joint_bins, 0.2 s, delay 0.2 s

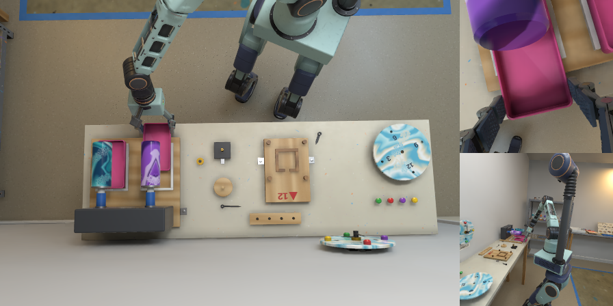R joints 46 38 11 101 19 33 -78, 518 -271 905, 31 13 -94, 42 -91 1, 89. Torso joints 372. Camera 614 37 2048, -10 -4 -99, -40 92 0

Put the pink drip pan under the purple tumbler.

120 132 126 120 126 129 135 150 128
